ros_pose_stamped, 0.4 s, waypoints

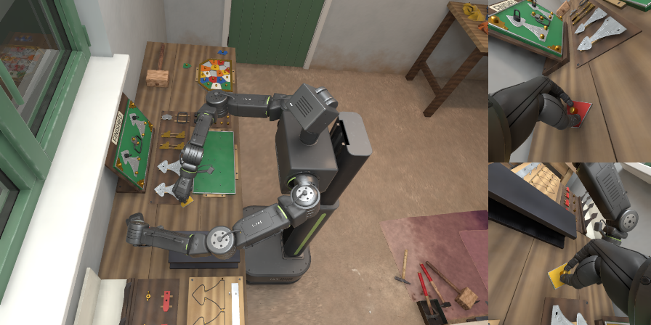R 484 100 106, 0 0 -100, 39 92 -1, 1, tips 12 29 105, 13 48 106, 5 38 54, -8 35 49, -18 34 44. L 654 182 18, 0 0 -100, -37 93 0, 10, tips 13 -24 105, 13 -55 105, 5 -36 62, -8 -34 56, -18 -33 50. Base. Camera 406 711 1251, -11 -57 -81, -99 4 11
right_pose: {position: {x: 0.4837, y: 0.1000, z: 0.1063}, orientation: {x: -0.200, y: -0.980, z: 0.003, w: 0.001}}
right_gripper: {position: 0.0013}
right_thumb: {thumb_x: 0.0123, thumb_y: 0.0290, thumb_z: 0.1048}
right_index: {index_x: 0.0132, index_y: 0.0480, index_z: 0.1060}
right_middle: {middle_x: 0.0054, middle_y: 0.0378, middle_z: 0.0544}
right_ring: {ring_x: -0.0080, ring_y: 0.0348, ring_z: 0.0486}
right_little: {little_x: -0.0181, little_y: 0.0342, little_z: 0.0444}
left_pose: {position: {x: 0.6544, y: 0.1824, z: 0.0175}, orientation: {x: 0.189, y: -0.982, z: 0.001, w: 0.000}}
left_gripper: {position: 0.0096}
left_thumb: {thumb_x: 0.0128, thumb_y: -0.0235, thumb_z: 0.1046}
left_index: {index_x: 0.0127, index_y: -0.0550, index_z: 0.1054}
left_middle: {middle_x: 0.0052, middle_y: -0.0364, middle_z: 0.0623}
left_ring: {ring_x: -0.0081, ring_y: -0.0335, ring_z: 0.0557}
left_little: {little_x: -0.0183, little_y: -0.0327, little_z: 0.0503}
base: {forward: 0.0000, left: 0.0000, turn_left: 0.000}

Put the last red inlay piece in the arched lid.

right_pose: {position: {x: 0.4837, y: 0.0998, z: 0.1064}, orientation: {x: -0.204, y: -0.979, z: 0.003, w: 0.001}}
right_gripper: {position: 0.0002}
right_thumb: {thumb_x: 0.0137, thumb_y: 0.0383, thumb_z: 0.1016}
right_index: {index_x: 0.0145, index_y: 0.0390, index_z: 0.1032}
right_middle: {middle_x: 0.0054, middle_y: 0.0372, middle_z: 0.0546}
right_ring: {ring_x: -0.0081, ring_y: 0.0344, ring_z: 0.0487}
right_little: {little_x: -0.0179, little_y: 0.0338, little_z: 0.0449}
left_pose: {position: {x: 0.6542, y: 0.1812, z: 0.0173}, orientation: {x: 0.190, y: -0.982, z: 0.001, w: 0.000}}
left_gripper: {position: 0.0054}
left_thumb: {thumb_x: 0.0122, thumb_y: -0.0286, thumb_z: 0.1046}
left_index: {index_x: 0.0128, index_y: -0.0496, index_z: 0.1054}
left_middle: {middle_x: 0.0051, middle_y: -0.0365, middle_z: 0.0625}
left_ring: {ring_x: -0.0081, ring_y: -0.0334, ring_z: 0.0557}
left_little: {little_x: -0.0182, little_y: -0.0327, little_z: 0.0504}
base: {forward: 0.0002, left: 0.0005, turn_left: 0.000}
